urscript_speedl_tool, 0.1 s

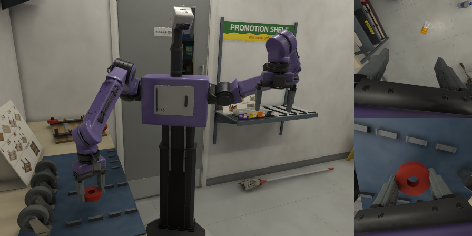R -282 478 734, -1 100 0, -72 -1 -69, 60. L 337 193 832, 0 100 0, 99 0 -13, 94. Base. Camera 550, 0 27 96, 100 -2 0

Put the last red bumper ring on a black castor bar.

speedl(in_tool([-0.190, -0.012, -0.107, 0.00, 0.00, 0.00]), a=5) # right
rq_move(119) # right
speedl(in_tool([0.000, 0.000, 0.000, 0.00, 0.00, 0.00]), a=5) # left
rq_move(0) # left
set_base([0.000, 0.000, 0.00])
